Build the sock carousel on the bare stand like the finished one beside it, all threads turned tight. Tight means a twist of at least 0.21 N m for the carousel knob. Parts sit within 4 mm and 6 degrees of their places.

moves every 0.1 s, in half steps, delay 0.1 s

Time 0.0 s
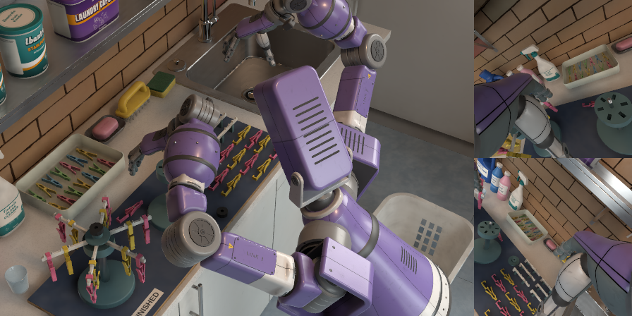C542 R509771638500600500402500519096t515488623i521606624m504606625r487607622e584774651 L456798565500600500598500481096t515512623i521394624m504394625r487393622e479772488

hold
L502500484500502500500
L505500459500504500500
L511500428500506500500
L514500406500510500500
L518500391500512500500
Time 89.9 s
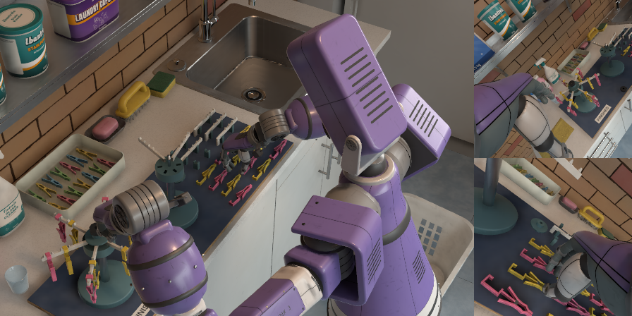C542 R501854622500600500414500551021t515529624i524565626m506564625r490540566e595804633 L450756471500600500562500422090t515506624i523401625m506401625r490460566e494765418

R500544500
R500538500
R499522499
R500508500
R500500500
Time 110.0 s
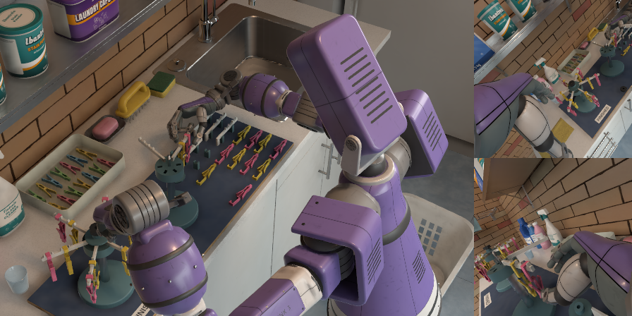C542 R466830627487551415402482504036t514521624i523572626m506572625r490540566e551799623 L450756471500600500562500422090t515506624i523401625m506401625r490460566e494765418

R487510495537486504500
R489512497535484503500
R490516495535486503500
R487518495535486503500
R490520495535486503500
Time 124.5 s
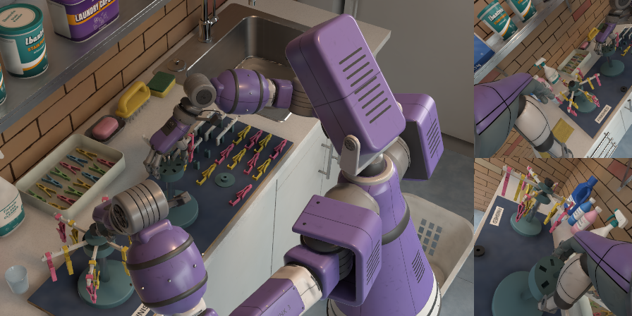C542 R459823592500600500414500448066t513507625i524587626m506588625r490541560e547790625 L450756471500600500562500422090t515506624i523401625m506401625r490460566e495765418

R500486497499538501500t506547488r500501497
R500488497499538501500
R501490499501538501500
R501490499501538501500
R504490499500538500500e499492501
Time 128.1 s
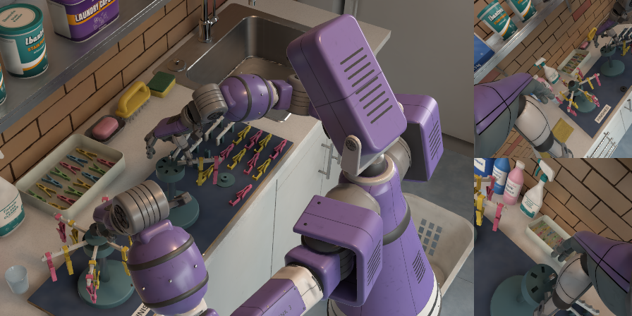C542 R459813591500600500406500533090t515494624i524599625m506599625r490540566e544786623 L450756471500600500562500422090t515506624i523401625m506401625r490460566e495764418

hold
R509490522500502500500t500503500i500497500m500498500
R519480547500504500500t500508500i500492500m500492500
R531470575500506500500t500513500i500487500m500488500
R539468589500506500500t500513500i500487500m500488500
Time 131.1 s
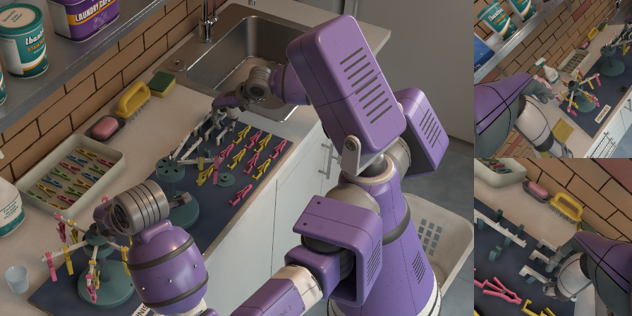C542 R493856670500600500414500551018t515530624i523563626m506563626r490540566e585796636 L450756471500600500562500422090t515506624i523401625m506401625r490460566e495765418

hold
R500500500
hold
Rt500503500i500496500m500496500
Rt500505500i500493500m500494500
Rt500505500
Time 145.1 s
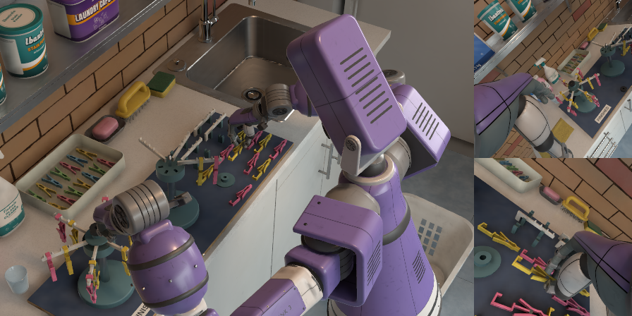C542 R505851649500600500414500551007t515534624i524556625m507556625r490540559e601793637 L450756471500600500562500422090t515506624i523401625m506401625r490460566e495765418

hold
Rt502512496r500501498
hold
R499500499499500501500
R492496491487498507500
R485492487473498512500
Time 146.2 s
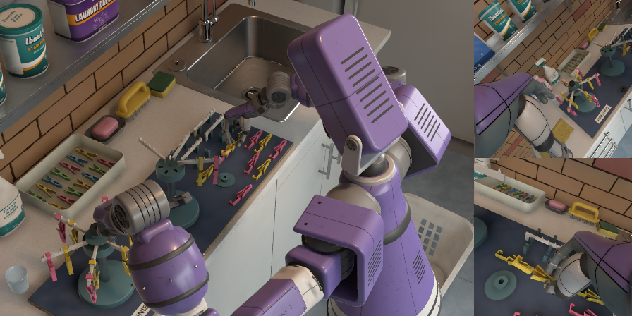C542 R499847643486594468413504549007t516534623i524556625m507556625r490542556e601792637 L450756471500600500562500422090t515506624i523401625m506401625r490460566e495764418

R480490481464498517500
R478490479464496517500
R477490478464496517500
R478490479464498517500
R477490478464498517500
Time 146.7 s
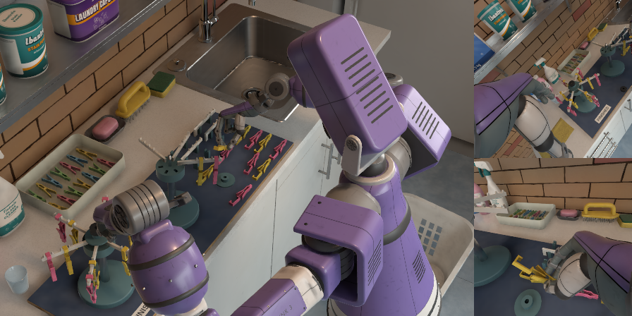C542 R493843636474576440411505545007t516534623i524556625m507556625r490542556e598798635 L450756471500600500562500422090t515506624i523401625m506401625r490460566e495764418

R478492479464498517500
R478492476464498517500
R477492478464498517500
R477492478463498515500
R477492478464498514500
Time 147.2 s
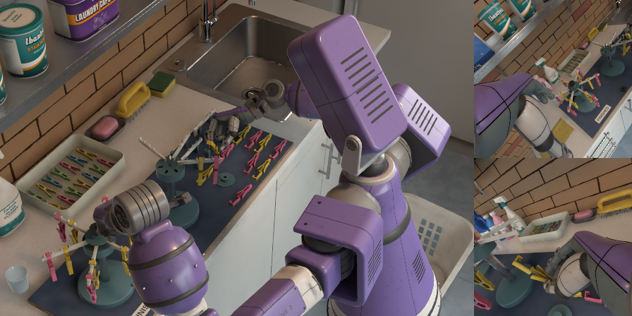C542 R486839630466548419409506541007t516534623i524556625m507556625r490542556e592808631 L450756471500600500562500422090t515506624i523401625m506401625r490460566e495764418

R477492475464496517500
R477492475464496517500
R477494475465498516500
R473492473465498516500i499495498m499493497r500501500
R470492468465498516500e464530473
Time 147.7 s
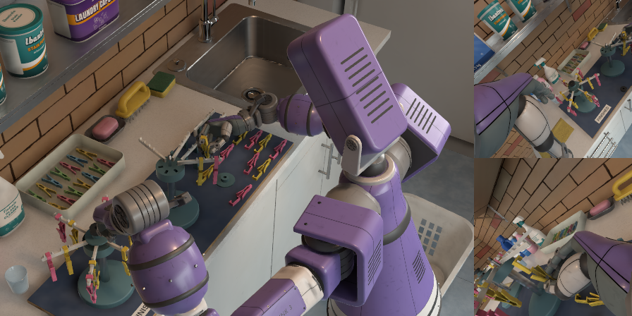C542 R480836623464515408407505537007t516534623i524556625m507556625r490542556e583818623 L450756471500600500562500422090t515506624i523401625m506401625r490460566e495764418

R462490456474498513500
R460492450484500506500
R462490453493500504500
R473496465
R485498481
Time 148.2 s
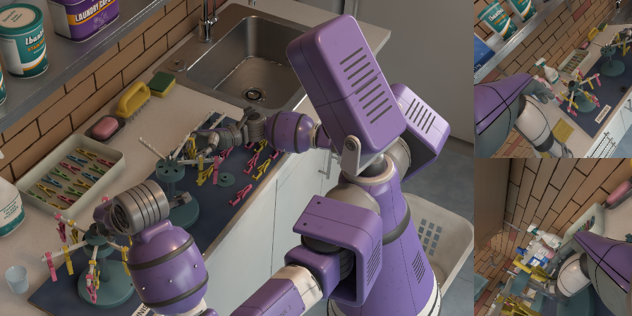C542 R472833613465496406406504535007t516534623i524557625m506556625r490543556e577822618 L450756471500600500562500422090t515506624i523401625m506401625r490460566e495764418

R497500494
hold
hold
R490500504501500501500
R480500508501498504500
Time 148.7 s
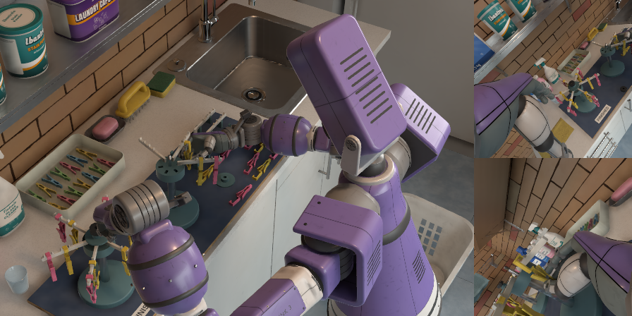C542 R470833610465496406406504535007t516534623i524557625m506556625r490543556e576823618 L450756471500600500562500422090t515506624i523401625m506401625r490460566e495764418

R476500509501498507500
R478502509501498507500
R487508504
R496512501
R500510500
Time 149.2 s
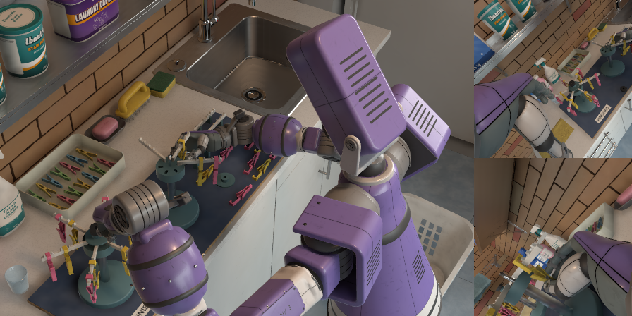C542 R465834612466495406406499534007t516534623i524557625m506556625r490543556e567822615 L450756471500600500562500422090t515506624i523401625m506401625r490460566e495764418

hold
hold
R500502500t500506498i499497499m500497498
R500504500t499500500i500499500m500499500
R500504500t500499500i500501500m500501500
Rt500499500i500502500m500502500
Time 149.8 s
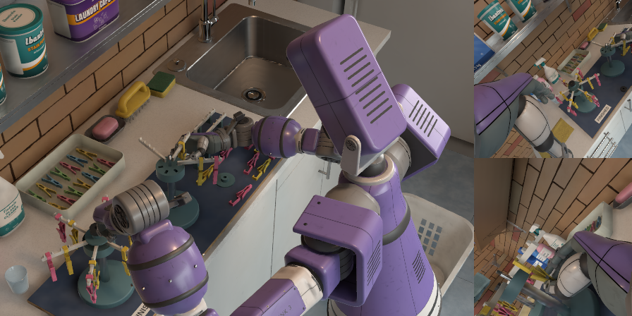C542 R465835612466495406406499534009t515533624i524557625m507557625r490543556e567822615 L450756471500600500562500422090t515506624i523401625m506401625r490460566e495764418

R500502500t500499500i500503500m500503500
R500502503t500498500i500503500m500503500
R506502519t500497500i500503500
R514502536501500499500t500498500i500504500m500505500r500498504
R521504543513502493500r500499505
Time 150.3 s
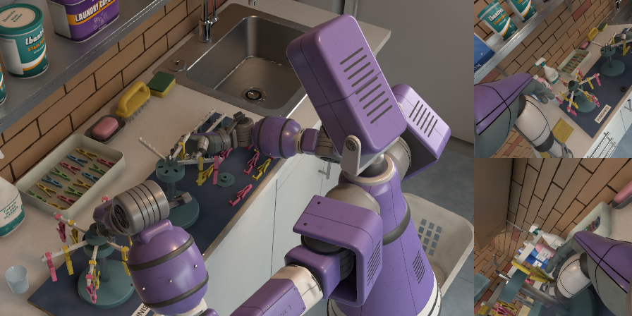C542 R466836615466495406406499534016t515530624i524561625m506560625r490543556e566821616 L450756471500600500562500422090t515506624i523401625m506401625r490460566e495764418

R525504542523502490500r500499505
R525502536530502486500r500499506
R524504529535504484500e544470539
R523504528535504484500r500499504e545468537
R523504528533504483500
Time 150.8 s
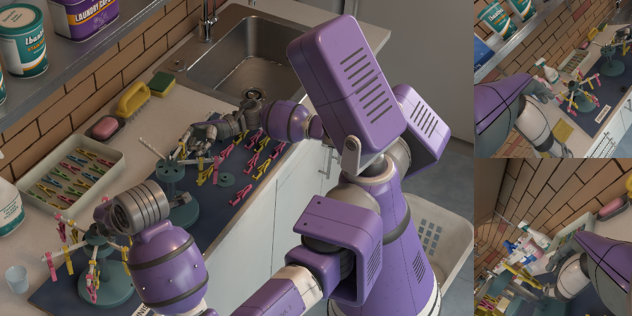C542 R471838623465518408407501536020t515530624i524564625m507564625r490541564e573816623 L450756471500600500562500422090t515506624i523401625m506401625r490460566e495764418

R522504526533504483500
R523502525535504484500
R523504525535504484500
R522504526535504484500
R520502525533502483500
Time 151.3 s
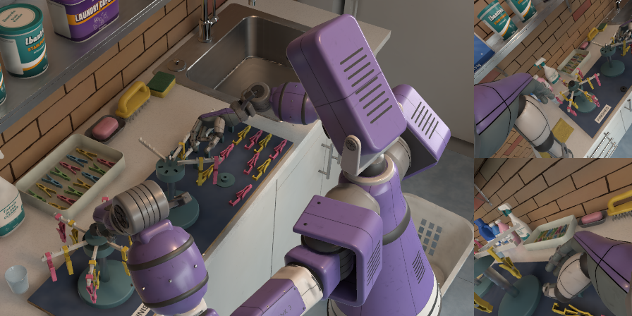C542 R478840631467553422409503540020t515530624i524564625m507564625r490540566e585806631 L450756471500600500562500422090t515506624i523401625m506401625r490460566e495764418

R522504524533502483500
R522504524535504484500
R522506524535504484500
R520504522533504483500
R519506523533504483500
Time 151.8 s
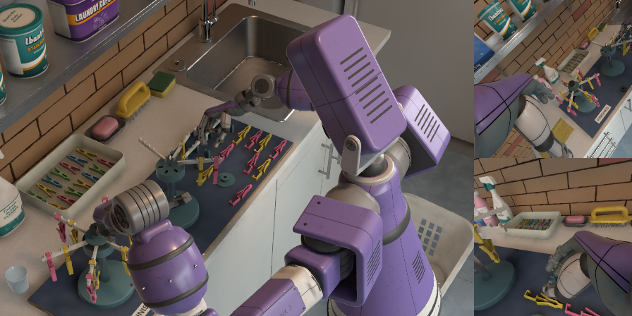C542 R483842638474576440410503544020t515530624i524564625m507564625r490540566e589799635 L450756471500600500562500422090t515506624i523401625m506401625r490460566e495764418

R519506523535502484500e509468510
R520508522535502484500
R522506524533504483500
R520510522533504483500
R519506523535504484500
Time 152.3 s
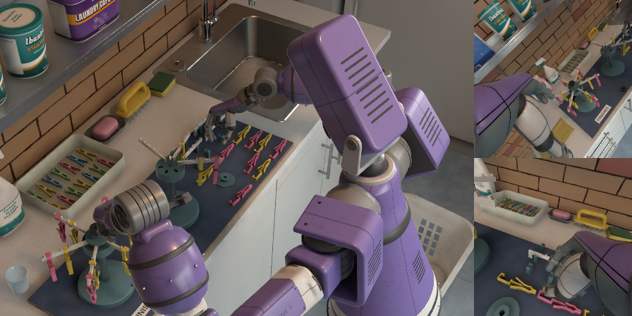C542 R490845646486594470412503548020t515530624i524564625m507564625r490540566e592791638 L450756471500600500562500422090t515506624i523401625m506401625r490460566e495764418

R520508522535502484500
R520512522533504483500
R519520521530504486500
R511526512520502490500
R504530504509500495500
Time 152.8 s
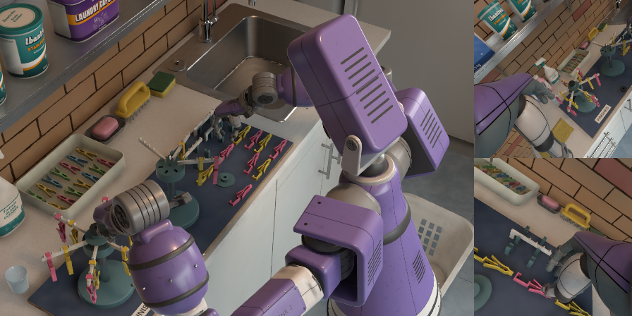C542 R495849652499600498414500551020t515530624i524564625m507564625r490540566e592791638 L450756471500600500562500422090t515506624i523401625m506401625r490460566e495764418

R500522500
R501508501
hold
R500500500
R500504500
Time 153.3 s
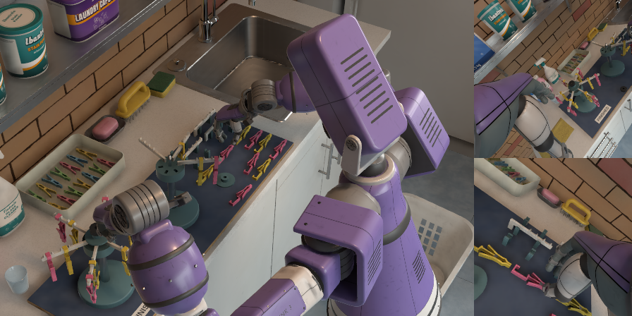C542 R496852653500600500414500551020t515530624i524564625m507564625r490540566e591793637 L450756471500600500562500422090t515506624i523401625m506401625r490460566e495764418

R500522500
R500540500
R500544500
R500536500
R500522500
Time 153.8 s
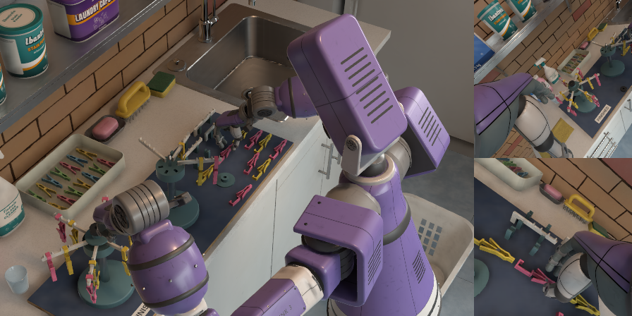C542 R496859653500600500414500551020t515530624i524564625m507564625r490540566e590796636 L450756471500600500562500422090t515506624i523401625m506401625r490460566e495764418

hold
hold
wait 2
Rt500503500i500496500m500495500
hold
Ri500495500m500495500
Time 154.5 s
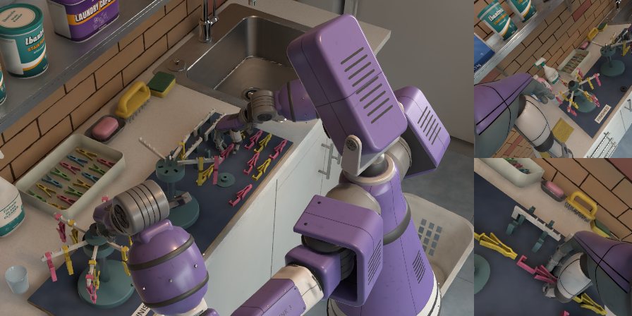C542 R496861653500600500414500551016t515531624i524562625m507562625r490540566e590796636 L450756471500600500562500422090t515506624i523401625m506401625r490460566e495764418

Rt500503501i500495500m500495500
Ri500495500m500495500
Rt500498500i499500500m500495500
Rt500503499i499498499m500499499
Rt500509497i499496498m499498498r500500499
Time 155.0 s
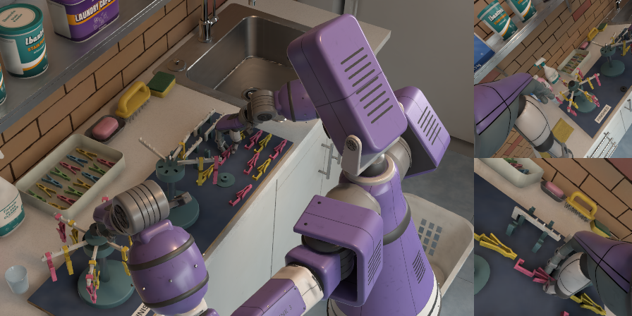C542 R496861653500600500414500551011t515531625i524558626m507556626r490540566e590796636 L450756471500600500562500422090t515506624i523401625m506401625r490460566e495764418

Rt501515496i499493498m499497498r500500497
Rt501516495i499493498m499495497
R500492500t502514496r500500497
R500476500m500493497r500500497
R500462500m500494498
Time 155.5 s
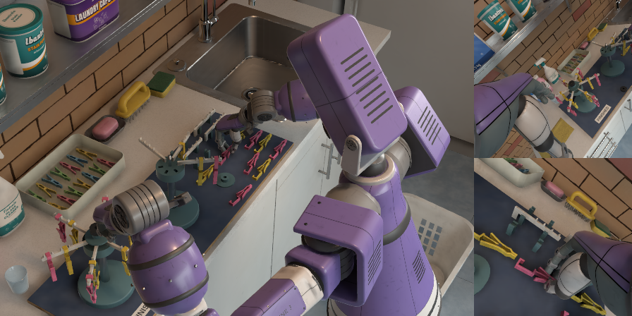C542 R496860653500600500414500551008t515534624i524557625m506556625r490540562e590796636 L450756471500600500562500422090t515506624i523401625m506401625r490460566e495764418

R500454500i498492497r500500497
R500458500
R500468500r500501497
R500482500
hold
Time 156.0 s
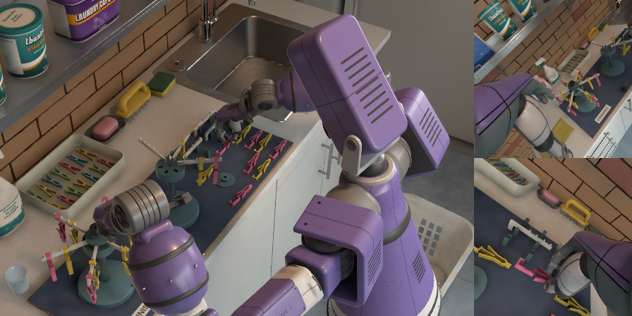C542 R496851653500600500414500551008t515534624i523557625m506556625r490541558e591792637 L450756471500600500562500422090t515506624i523401625m506401625r490460566e495764418

Rr500501498
hold
hold
R496494493487498507500e504490504
R492490486474498513500
R489486483467498514500
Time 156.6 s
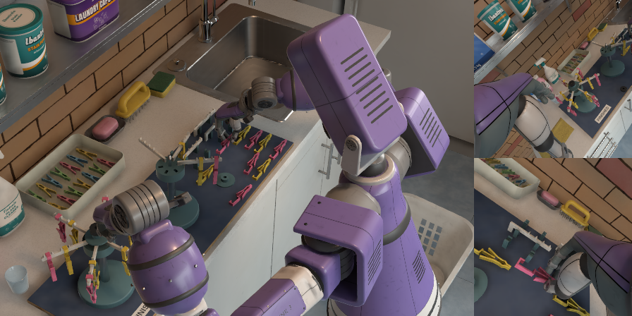C542 R495850652499600497414500551008t515534624i523557625m506556625r490542556e592792638 L450756471500600500562500422090t515506624i523401625m506401625r490460566e495764418

R488486481465498516500
R488488481465498516500
R489490483465498516500
R488488481465498516500
R488488481465498516500
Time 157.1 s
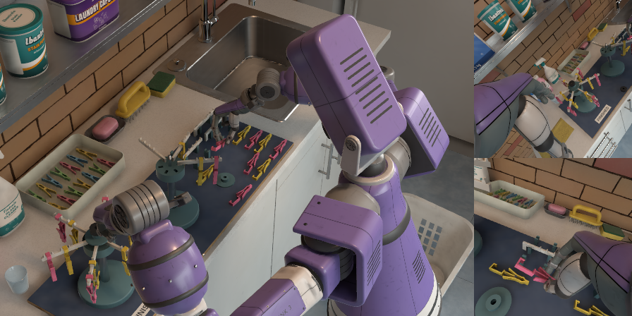C542 R491846646484592464412504548008t515534624i523557625m506556625r490542556e594792638 L450756471500600500562500422090t515506624i523401625m506401625r490460566e495764418

R488490481465498516500
R487490480464500517500
R487490480464500517500
R487490480465498516500
R487490480467498517500
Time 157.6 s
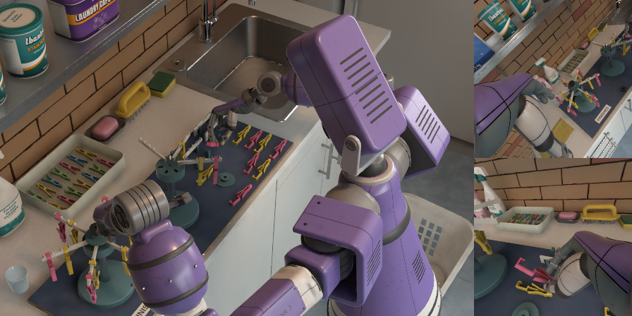C542 R488842639473573438411506546008t515534624i523557625m506556625r490542556e592797636 L450756471500600500562500422090t515506624i523401625m506401625r490460566e495765418

R488490478465498516500
R488492478465498516500
R487492480465498516500
R487492480465498516500
R487490477465498516500e482528484
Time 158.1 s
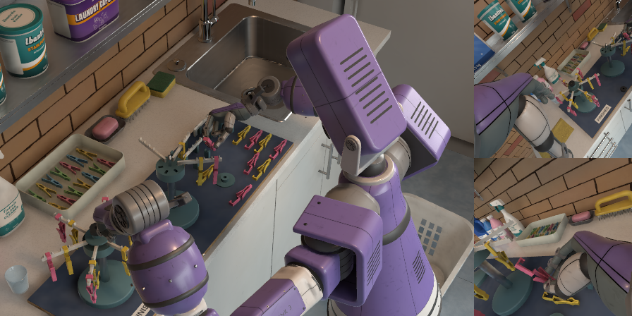C542 R484839634466549420410507542008t515534624i523557625m506556625r490542556e590804633 L450756471500600500562500422090t515506624i523401625m506401625r490460566e495764418

R487492477465498516500
R487492477465498516500
R487494477465498516500
R484492477468500516500
R477492472470500514500e472542466
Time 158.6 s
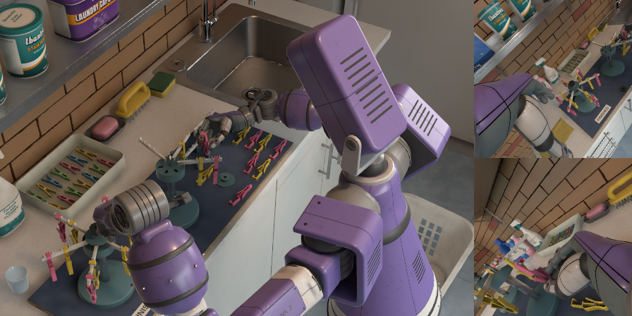C542 R481836628463518409408506539008t515534624i523557625m506556625r490542556e585813627 L450756471500600500562500422090t515506624i523401625m506401625r490460566e495764418

R472490469473498512500e465540462
R470492470483498508500e467530468
R471492478
R484498488
hold
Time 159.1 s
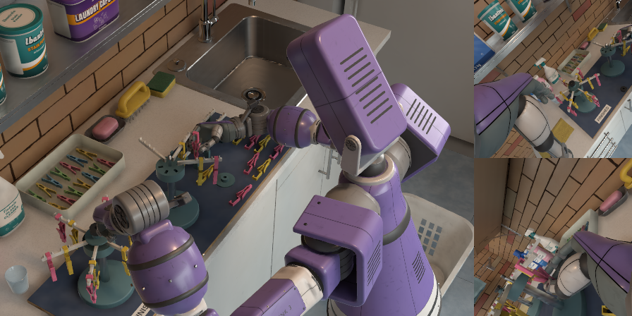C542 R473832620463497407407505537008t515534624i523557625m506556625r490542556e577821620 L450756471500600500562500422090t515506624i523401625m506401625r490460566e495764418

hold
R500500500
R497500500
R490500504499500501500
R483500508497498503500
R477500508497496503500
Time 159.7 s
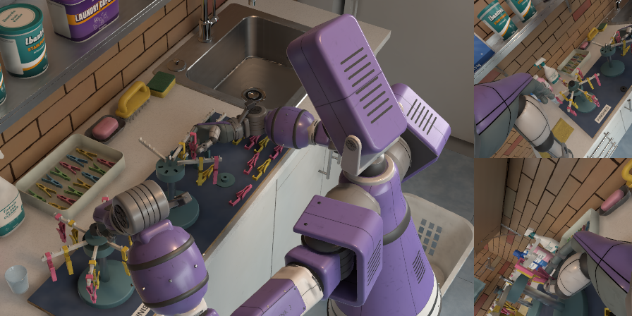C542 R473833620463497407407505537008t515534624i523557625m506556625r490542556e575821619 L450756471500600500562500422090t515506624i523401625m506401625r490460566e495764418

R477504508499496501500
R486508505499498501500
R494514500
hold
hold
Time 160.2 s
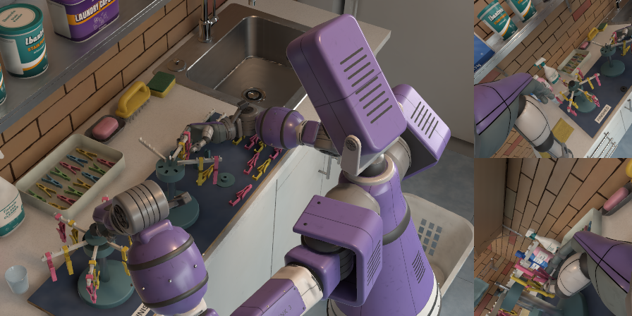C542 R468834622465494406406504535008t515534624i523557625m506556625r490542556e566819617 L450756471500600500562500422090t515506624i523401625m506401625r490460566e495764418

hold
R500502500t501507498i499496499m500497499
R500504500t499500500i500499500m500499500
Rt500499500i500501500m500501500
R500502500t500498500i500502500m500502500
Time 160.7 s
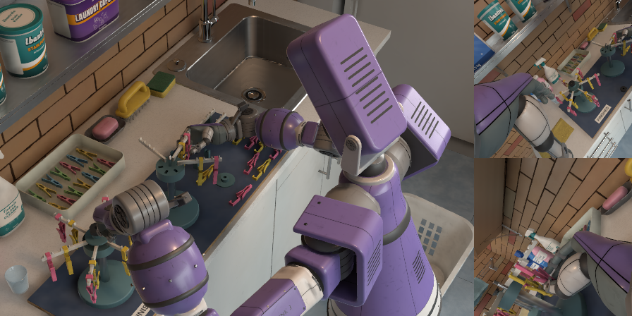C542 R468835622465494406406504535010t515533624i523558626m506557626r490542556e566819617 L450756471500600500562500422090t515506624i523401625m506401625r490460566e495764418

R500502500i500503500m500503500
R501504504t500498500i500503500m500503500
R506502519t500492500i500508500m500510500r500499504
R513498532503498500500t500487500i500513500m500515500r500498506
R510486529513494502500t500483500i500517500m500518500r500498506
